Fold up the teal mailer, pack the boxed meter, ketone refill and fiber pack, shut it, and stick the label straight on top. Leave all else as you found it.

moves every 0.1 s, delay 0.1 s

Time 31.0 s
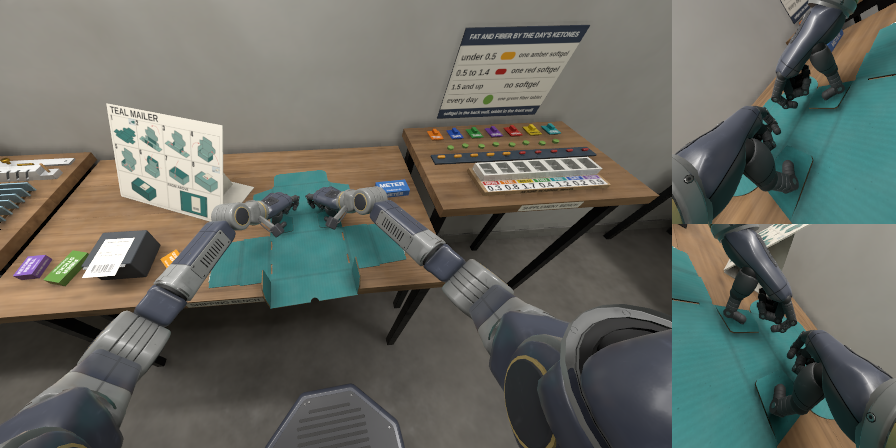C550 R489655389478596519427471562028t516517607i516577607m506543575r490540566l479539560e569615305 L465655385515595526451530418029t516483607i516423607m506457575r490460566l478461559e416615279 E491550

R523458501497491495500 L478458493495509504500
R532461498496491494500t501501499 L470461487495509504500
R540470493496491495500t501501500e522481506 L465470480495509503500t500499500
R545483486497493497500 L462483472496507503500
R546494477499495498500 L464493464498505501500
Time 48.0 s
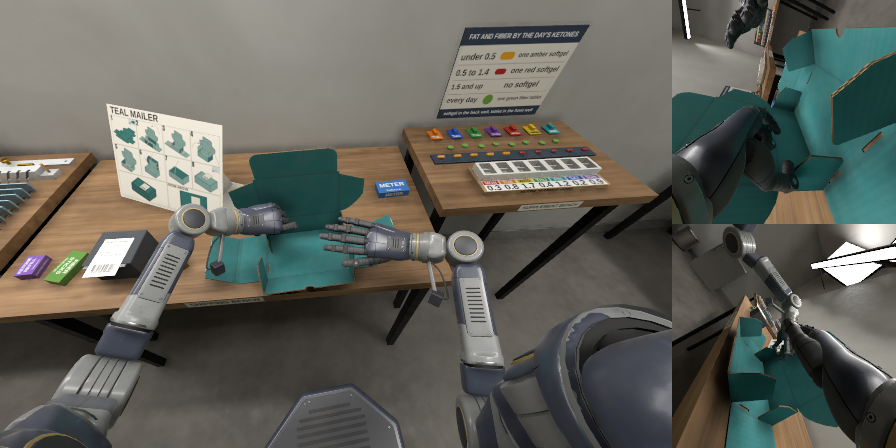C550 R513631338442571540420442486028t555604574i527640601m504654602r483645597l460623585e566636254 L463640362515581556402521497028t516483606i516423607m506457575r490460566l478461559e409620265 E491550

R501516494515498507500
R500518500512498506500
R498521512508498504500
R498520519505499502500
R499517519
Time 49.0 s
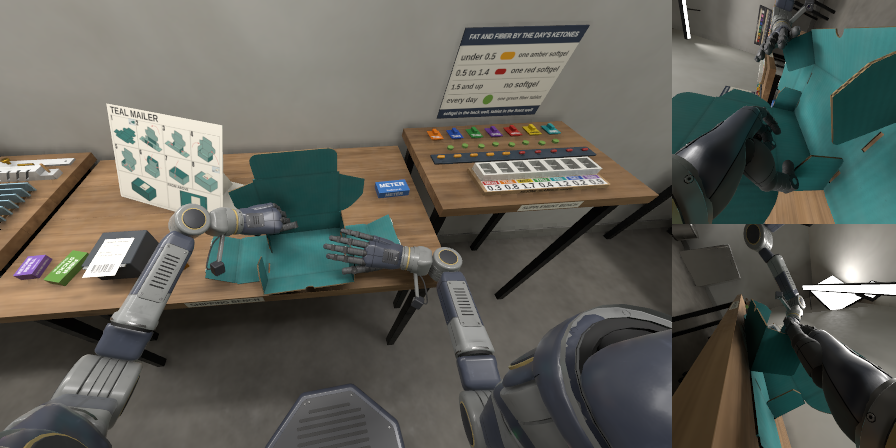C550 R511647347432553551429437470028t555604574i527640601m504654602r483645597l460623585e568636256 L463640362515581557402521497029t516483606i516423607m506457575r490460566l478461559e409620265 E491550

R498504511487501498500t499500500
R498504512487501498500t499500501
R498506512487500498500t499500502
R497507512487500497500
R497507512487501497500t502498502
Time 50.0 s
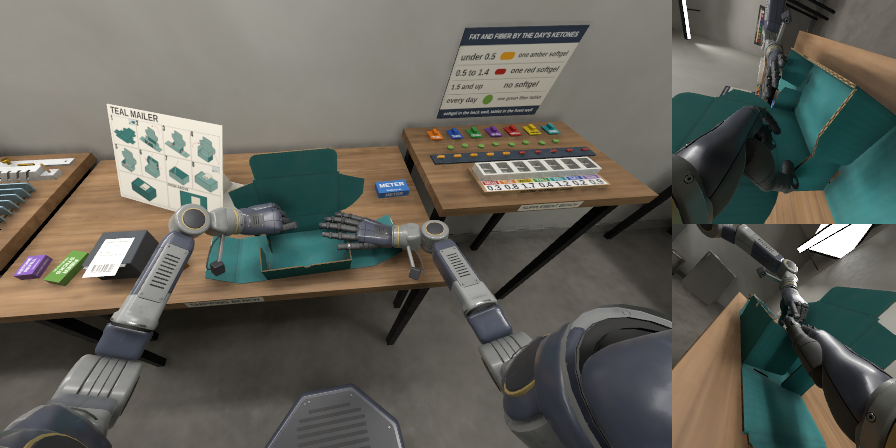C550 R510652357437575519424435503027t555605573i527641601m504654602r483645597l460623585e581628276 L463640363515581557402521497029t516483607i516423607m506457575r490460566l478461559e409620265 E491550

R499506503
Rt502497502
Rt503497502
Rt503498502
hold
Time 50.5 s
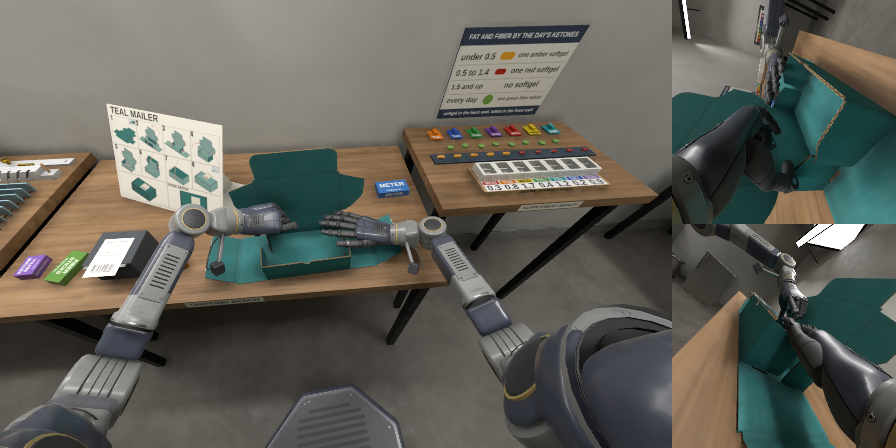C550 R509653358438577516423436505028t554604575i527641601m504654602r483645597l460623585e582627279 L463640363515581557402521497029t516483606i516423607m506457575r490460566l478461559e409620265 E491550

hold
R500506497495500499500 Lt504504501
R500507495490500498500
R499508495490500500500t501499501e503497504
R497508496491500502500
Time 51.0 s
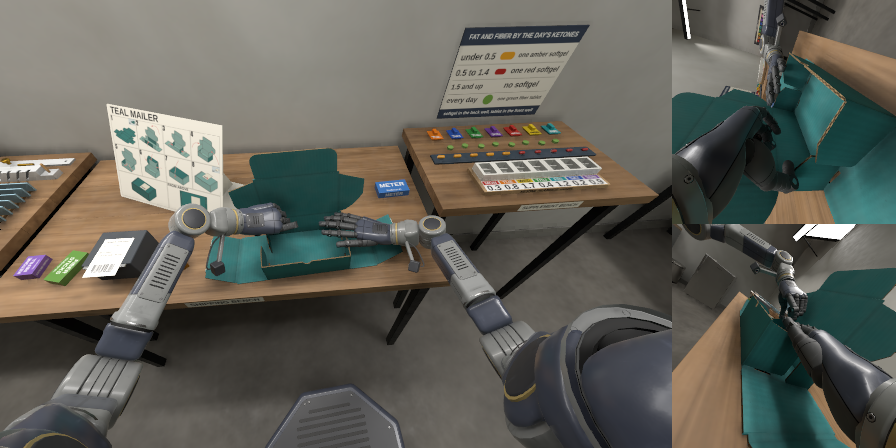C550 R510654357439578510422438510029t556603575i527641601m504654602r483645597l460623585e583626280 L463640363515581557402521497029t516483607i516423607m506457575r490460566l478461559e409620265 E491550

R495509495492500502500
R493509494492500503500
R492509494493500503500 Lt504504500
R492509495494500502500t501498502 L498507502
R494508496497500501500t500498503 L498498502
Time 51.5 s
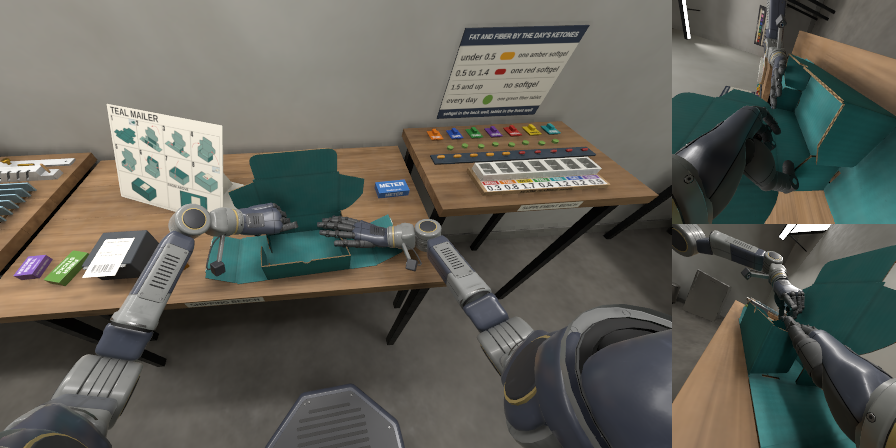C550 R507656354434575497426436522028t556604574i527641601m504654602r483645597l460624584e582626282 L463640363515581557402521497029t516483607i516423607m506457575r490460566l478461559e409620265 E491550

Rl499499501 L495487502499501498500
L487480498496499495500
L478478492492496492500t497498499e488493496
R499507497l499497504 L473483488490493490500t496497499e489496491
R499507498l499496504 L471488487489492489500e491498489
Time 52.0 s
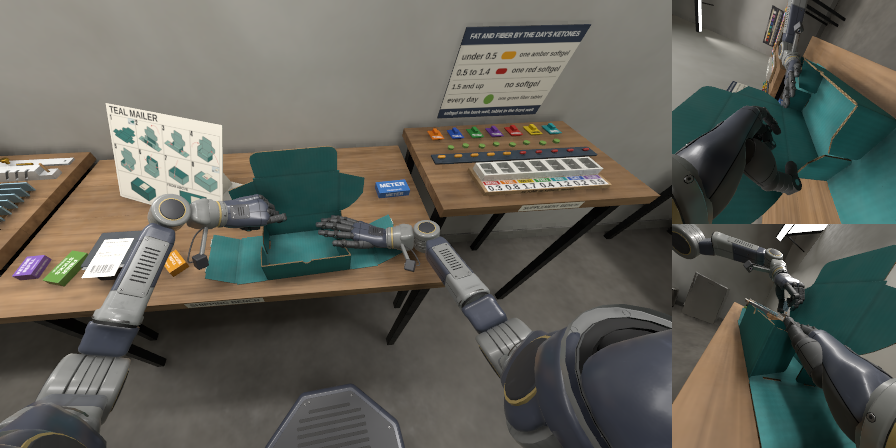C550 R506656354433574496427436523028t555604574i527641601m504654602r483645597l460625582e582626281 L456632360520584550404528491031t518485607i516423607m506457575r490460566l478461559e406618265 E491550

R499507499 L471491487488492489500e493499490
R499507500l499496504 L470492488487492490500
Rl499497504 L470492488488493490500
Rl499496504 L471492488488493490500
Rl499496504 L474492488489493491500
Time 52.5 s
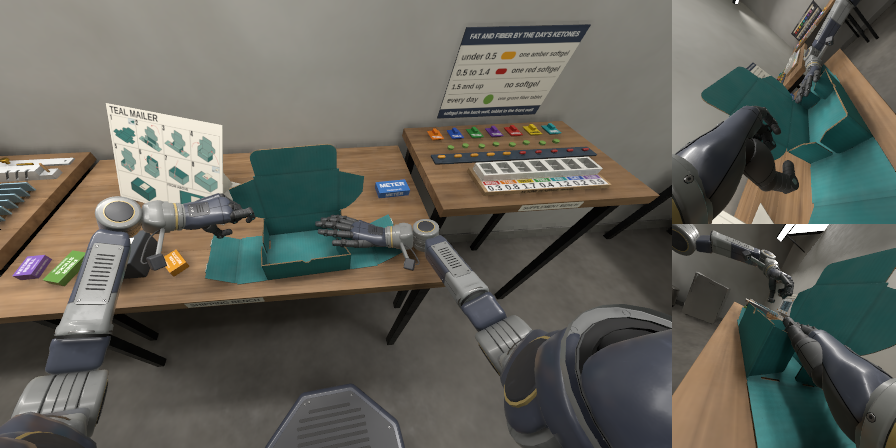C550 R506656354433574497427435522029t556603575i527641600m504654602r483645597l460624584e582626282 L440627352532588534415543470029t516483607i516423607m506457575r490460566l478461559e402617259 E491550

Rl499496504 L477494490491494492500
Rl499496504 L481495492492495494500
L485496494493496495500
Rl498496505 L492497496
Rt500500501
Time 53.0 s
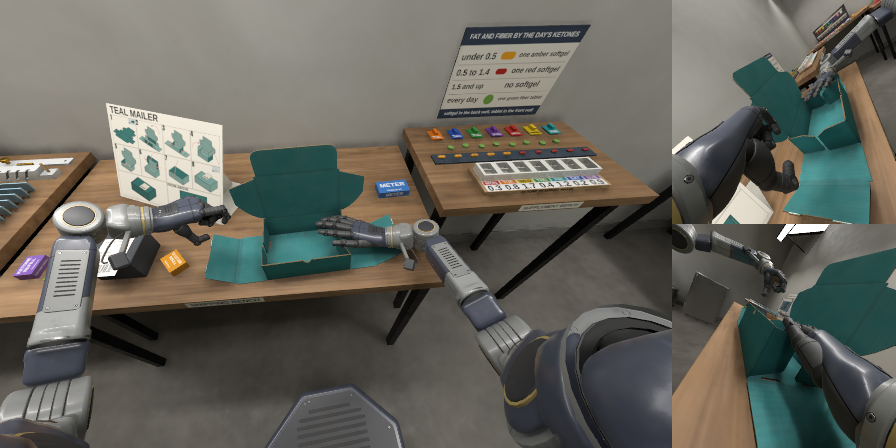C550 R506656355433574497427435522029t556603575i527641600m504654602r483645597l461622586e582626282 L430624348540588524424547455029t516483607i516423607m506457575r490460566l478461559e400616256 E491550

hold
Rt499500501l498497503
Rt500499501
Rt500499501
Rt500499501 L500501501
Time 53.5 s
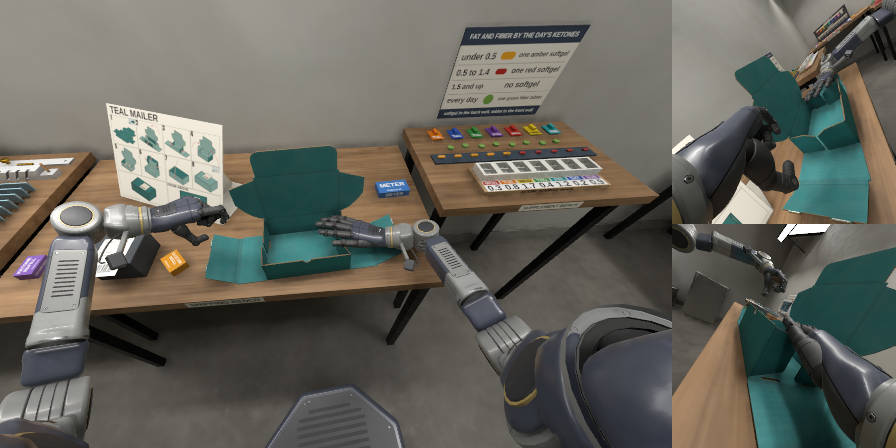C550 R506656355433574497427435521028t556604574i527641600m504654602r483645597l460623585e582626282 L430624347540588524424547455029t516483607i516423607m506457575r490460566l478461559e400616256 E491550

Rt499500501 L501501501
hold
hold
Rl499497504
hold
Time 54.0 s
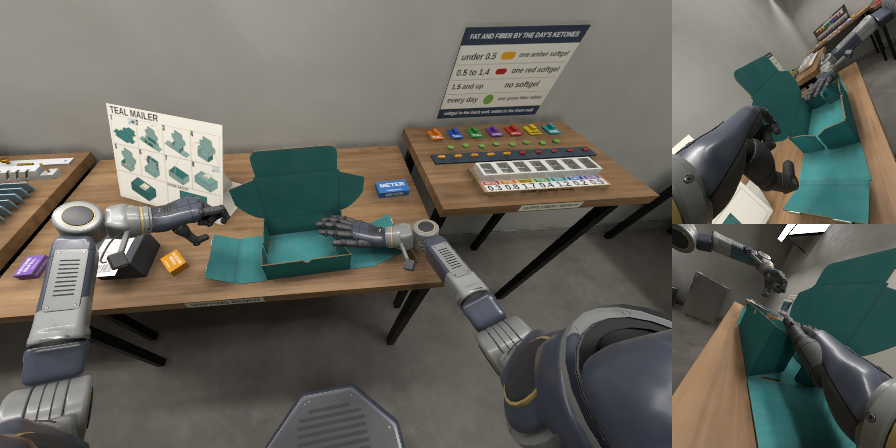C550 R506656355433574497427435521028t556604574i527641600m504654602r483645597l460623585e582626282 L430624348540588524424547455029t516483607i516423607m506457575r490460566l478461559e400616256 E491550

Lt500500501i500499502
Lt501504508i500493510m499499511r500500503l501500501
Rl499494506 Lt503513515i501483517m498488532r499499525l501502514
Lt498523515i503477514m498460547r497473550l499490538
Rl498495505 Lt499523508i504484506m499441537r497443550l494460547
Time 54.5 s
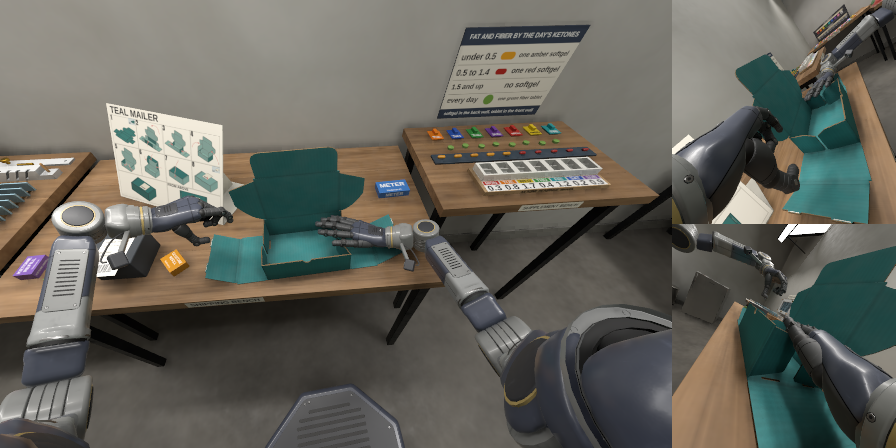C550 R506656355433574498427435521028t556604574i527641600m504654602r483645597l461623586e582626282 L430624348540588524424547455046t518492619i516409622m505452598r489461582l479464568e400616256 E491550

Rl498497503 Li504493501m500449517r499442529l491439529
Lt500506500i503496499m500477502r500465507l492447505
Rl497497503 Lt499503499m500491499r501484498l498471493
Lt499502500r500490498l501488495
Rt499499502
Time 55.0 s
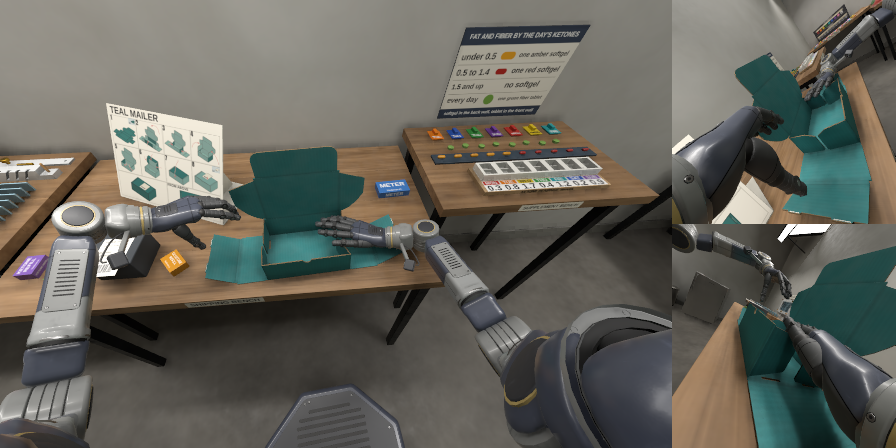C550 R506656354433574497427435521028t556604574i527641600m504654602r483645597l460623585e582626282 L430624348540588524424547455096t515511623i521395624m504396625r488399623l471399604e400616256 E491550

Rl498497503
hold
hold
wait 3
Rt500500501
hold
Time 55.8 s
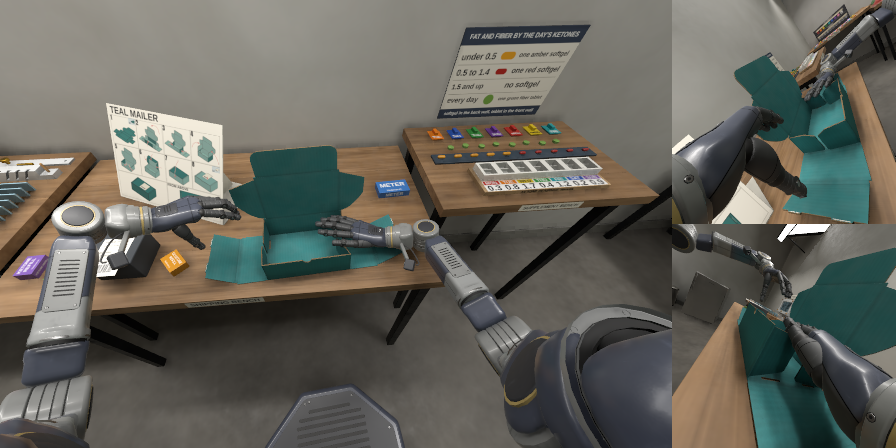C550 R506656355433574497427435521028t555604575i527641600m504654602r483645597l460623585e582626282 L430624348540588524424547455096t515512623i521395624m504394625r488393622l472396602e400616256 E491550

hold
Rt501499501l499496504
Rt501499501
Rt500499501
Rt500499501
Rl499496504
Rt500499501
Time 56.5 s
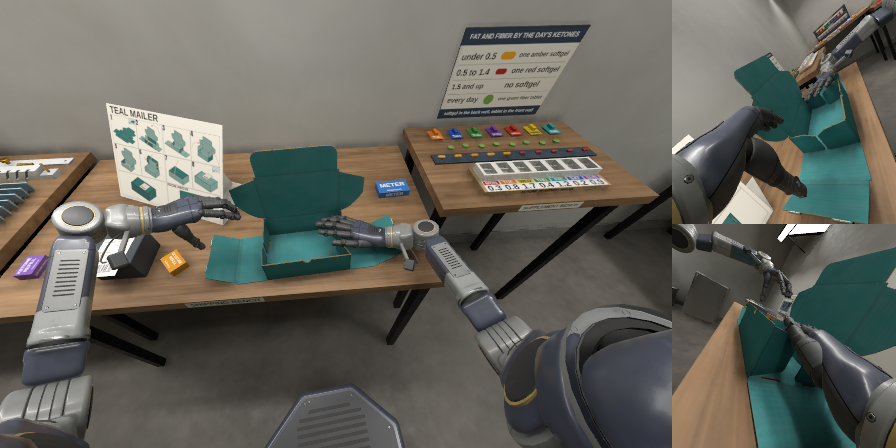C550 R506656355433574497427435521028t555604574i527641600m504654602r483645597l460622585e582626282 L430624348540588524424547455096t515512623i521395624m504394625r488393622l472396602e400616256 E491550

Rt499500501
Rl498498503
Rt499500502
Rt500499502
Rl499497504
Rt501499501
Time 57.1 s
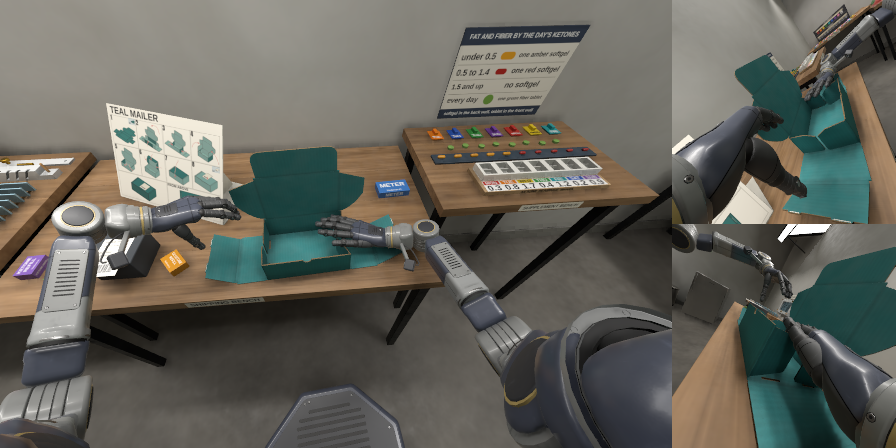C550 R506656355433574497427435521028t555604575i527641600m504654602r483645597l460624584e582626282 L430624348540588524424547455096t515512623i521395624m504394625r488393622l472396602e400616256 E491550

Rt500499501l499496504
Ri500500499l498495505
R500508498l498495505
Ri500500499 Lt500497501i500501501m500502500r500501500
Rt499500501i500504495l497496504 L496504498500498500500t500486501i500514501m500510500r500509500l500506503e498500495
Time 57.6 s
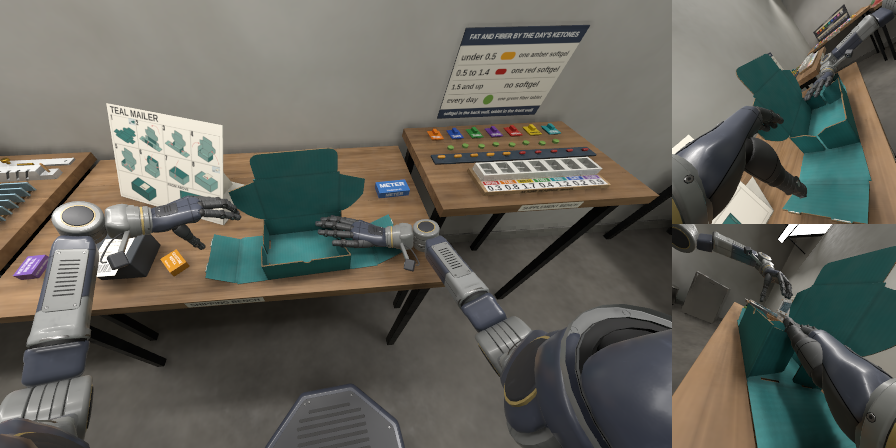C550 R506655355433574498427435521028t556603575i526639602m504654602r483645597l461623586e582626282 L430624348540588524424547455096t515512623i521394624m504394625r488393622l472396602e400616256 E491550

Rl497496503 L488509495501496499500t500483501i500517501m500513500r500512500l500509504
L481516493502494497500m500513500r500512500
Rt499500500l496496503 L478525491502493497500t500494500m500513500r500512500l500505502
Rl496496502 L482531492502495496500t500494500i500505500m500505500r500510500l501509503
Rl497496502 L491534496503497496500m500505500r500505500
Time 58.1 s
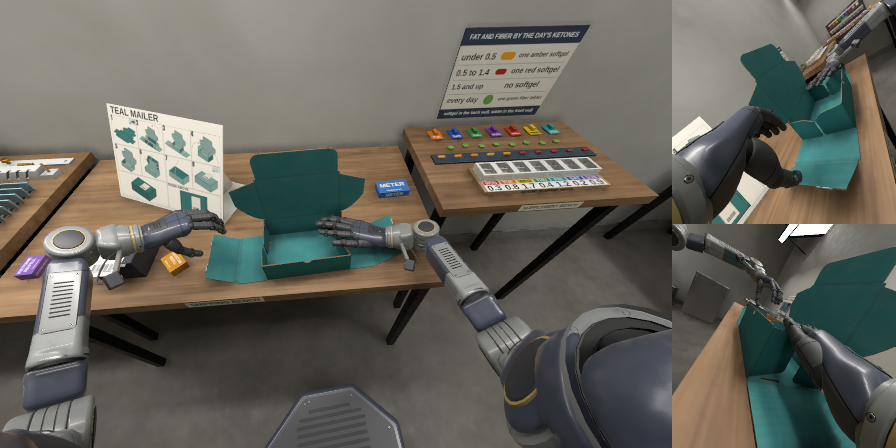C550 R506655355433574498427435520028t555604575i526640601m504654602r483645597l460623586e582626282 L421633345541586530431551449068t515495624i521411625m504412625r488410622l472405607e402620250 E491550

Rl497497501 L497531498503499496500t500494500m500500501r500503500
Rt501500501l497498500 L499526498502500497500t500486499i500507500m500504500
Rt501499501l497499499 L503518498504501495500t500501500i500501500m500502500
Rt500500501l497499498 L509510498506502492500t500504500i500499500
Rt498500501l497500498 L515504498507503491500e508505499
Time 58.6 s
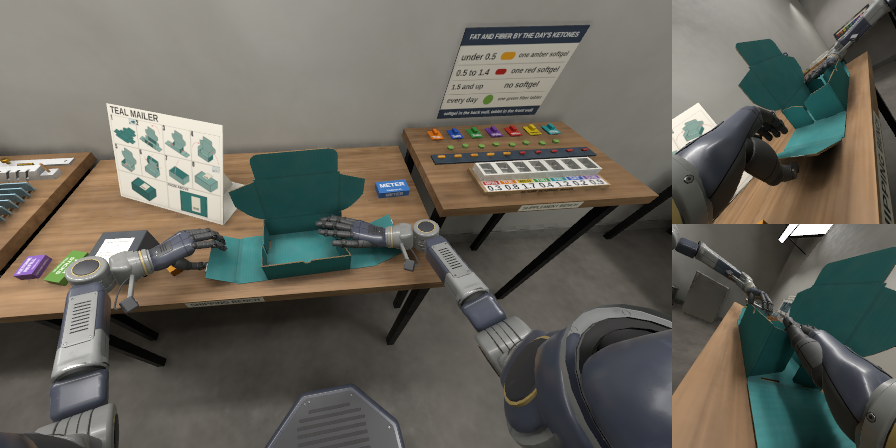C550 R506655355433574498427435520028t556604574i526640601m504654602r483645597l460624585e582626282 L421647343549579536437561453054t515486624i521418625m504416625r488415622l473413609e409625247 E491550

Rl498500498 L518501499507503491500
Rl499499499 L517499500505503492500
L514498500504503494500
Rt499499502l500498502 L512491500502504497500
Rl501498503 L511481502501506499500
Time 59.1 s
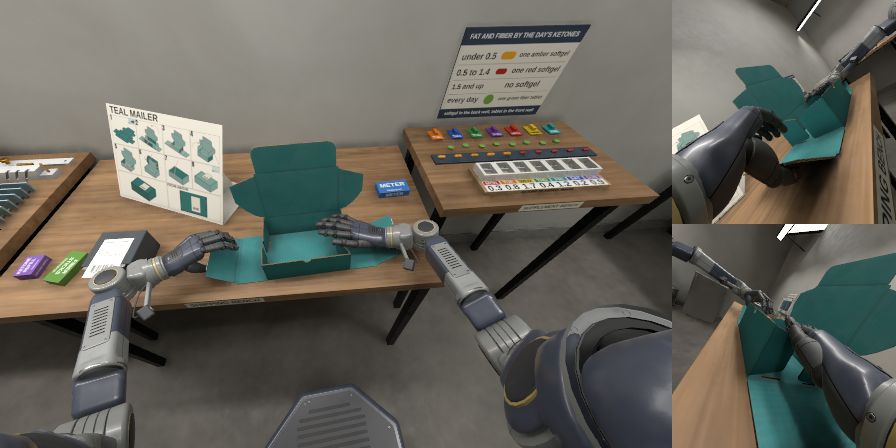C550 R506656354433575496427436522027t554605573i526640601m504654602r483645597l457624580e582626282 L429646343562567541444574463060t515491624i521416625m504416625r488415622l473413609e413627247 E491550

R500505497499500500500t498499503 L512475503500507500500
Rl502498504 L515473504500508500500t500498500
Rl501498504 L521473505500509500500
Rl501497504 L525474506500508500500t500496500e493492512
Rl501497504 L529478506500507500500e495494511
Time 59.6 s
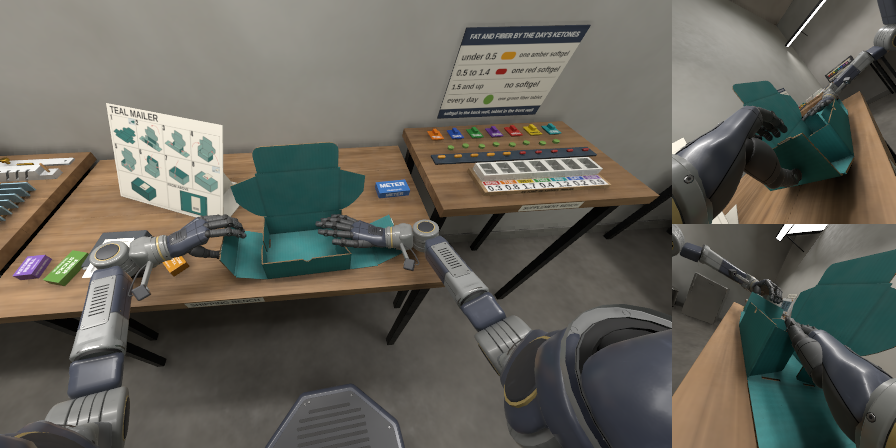C550 R506656354433574496427435523027t553605574i526641601m504654602r483645597l459624582e582626282 L438633345567567531439574472063t515493624i521416625m504416625r488415622l473413609e410624253 E491550

Rl501497504 L531482506500507499500t500495501e499496513
Rl500497504 L533486507500505499500e503498512
Rt499499502l500497505 L534490507500503500500e505499510
Rl500497505 L533495507t499497500e507501508
Rt499500501 L531499507t499498500e508503507
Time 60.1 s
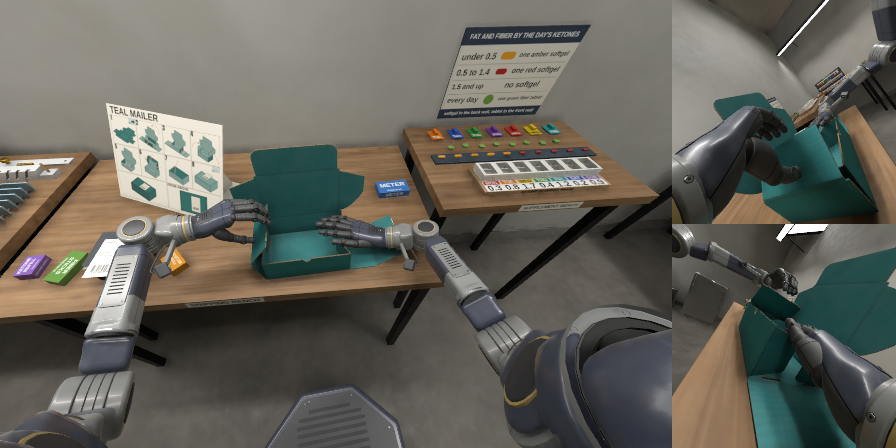C550 R506656354433574497427435522027t552605575i526641601m504654602r483645597l461624583e582626282 L455624349570567524436574478059t516490625i521416625m504416625r488415622l473413609e409622259 E491550

Rt499500501l499495505 L528502506e508503506
Rt498500501l498496505 L523505506t499500499
Rt500499500l498495505 L509501503
L490492499500499501500t500502499
Rl498496504 L473487496500497502500t500503500
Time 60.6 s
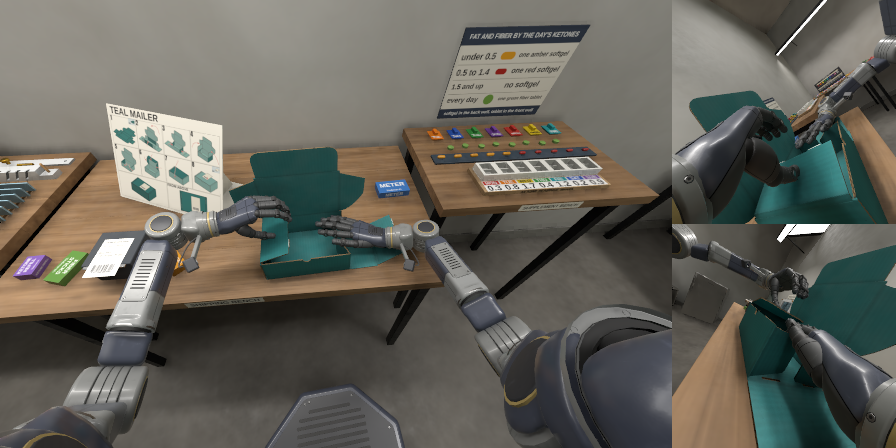C550 R506656354433574497427435522027t550605575i526641601m504654602r483645597l461623585e581626281 L465624351570568524436574478056t515487624i521416625m504416625r488415622l473413609e412623262 E491550

Rt501500501l497496504 L464489495499494502500
Rt502499501l497497503 L460493494499493501500t500504501e489498487
Rt501500501 L459495494500493500500e489498488
Rt499500501 L459499494500493500500e492499488
L459502495500492500500t501500500e495500488
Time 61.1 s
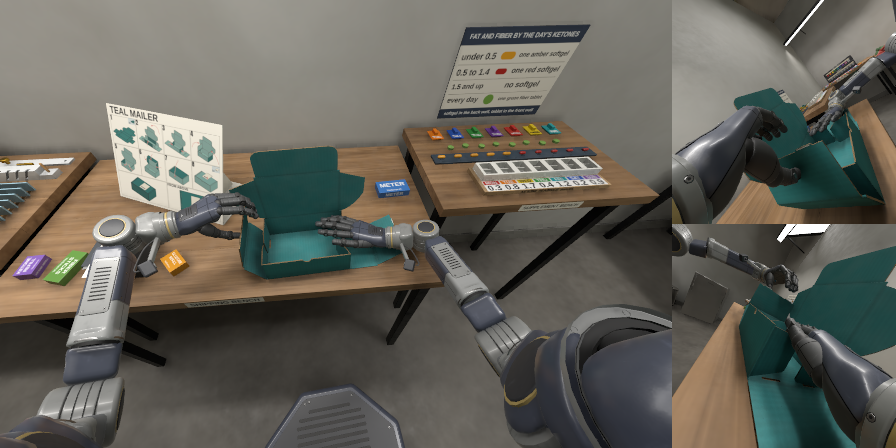C550 R506656354433574497427435522027t553605574i526641601m504654602r483645597l460623585e581626281 L444620349565569531438572470061t514492625i521416625m504416625r488415622l473413609e407622257 E491550

L462504495500492500500t501499500e496500489
L466506495500493500500
Rt499499501 L477505497500495500500
L491503499
hold
